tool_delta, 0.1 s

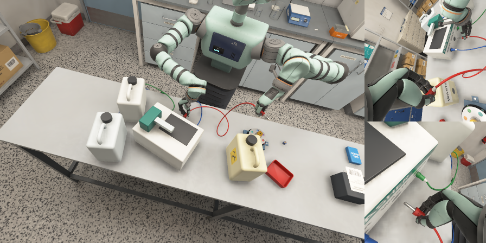R 105 795 542, 29 90 -33, -68 43 59, 10, tips 12 28 105, 19 50 105, 6 52 105. L 383 571 424, 23 97 -8, 80 -14 58, 10, tips 14 -27 104, 21 -49 106, 6 -50 105. Base. Camera 853, 9 85 52, 99 -11 0

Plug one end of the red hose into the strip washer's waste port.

R502501501500500500490t502514496i499491497m500496499 L500500500500500500490t502486496i498510496m500505498 B500500500
